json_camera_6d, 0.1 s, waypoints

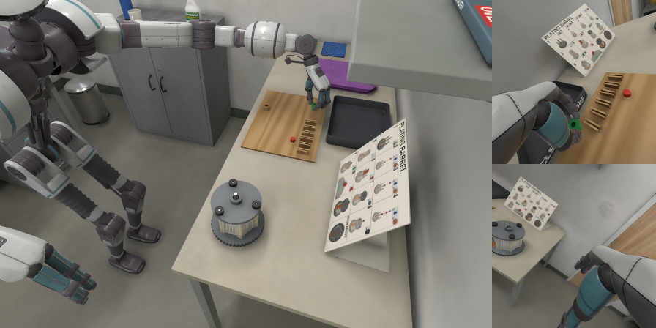R -353 205 505, 2 68 73, 96 19 -20, 119, tips 21 -14 152, 30 130 154, 6 130 155. L 308 -272 1256, 2 67 74, -62 -57 53, 19, tips 22 -40 152, 34 -79 154, 8 -79 154. Base. Camera 844, -2 -68 -73
{"right": {"position": [-0.353, 0.205, 0.505], "rotation": [0.269, -0.709, 0.651, 0.963, 0.186, -0.195], "gripper": 0.119, "thumb": [0.021, -0.014, 0.152], "index": [0.030, 0.130, 0.154], "middle": [0.006, 0.130, 0.155]}, "left": {"position": [0.308, -0.272, 1.256], "rotation": [-0.780, 0.472, -0.410, -0.625, -0.569, 0.534], "gripper": 0.019, "thumb": [0.022, -0.040, 0.152], "index": [0.034, -0.079, 0.154], "middle": [0.008, -0.079, 0.154]}, "base": [0.000, 0.000, 0.000]}

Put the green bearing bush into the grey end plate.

{"right": {"position": [-0.353, 0.205, 0.506], "rotation": [0.269, -0.709, 0.652, 0.963, 0.186, -0.195], "gripper": 0.119, "thumb": [0.021, -0.014, 0.152], "index": [0.030, 0.130, 0.154], "middle": [0.006, 0.130, 0.155]}, "left": {"position": [0.248, -0.216, 1.169], "rotation": [-0.783, 0.465, -0.413, -0.621, -0.570, 0.537], "gripper": 0.005, "thumb": [0.025, -0.069, 0.140], "index": [0.031, -0.063, 0.149], "middle": [0.008, -0.064, 0.147]}, "base": [0.001, 0.001, 0.000]}
